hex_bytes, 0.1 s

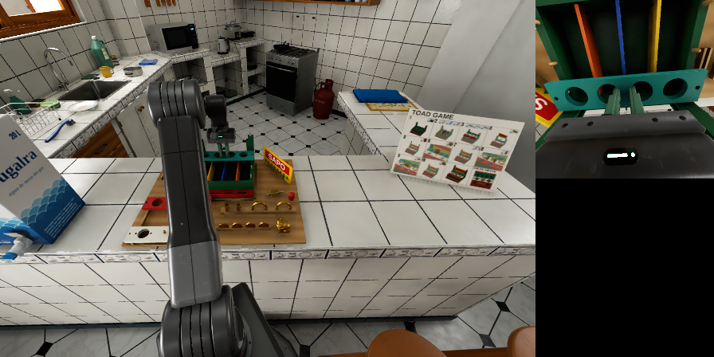R -192 558 775, 0 100 0, -100 0 -2, 15. Base. Head -32 42. Camera 675, 0 67 74, 100 0 0

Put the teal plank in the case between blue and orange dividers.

7ED804821800800800FFF800800800800800
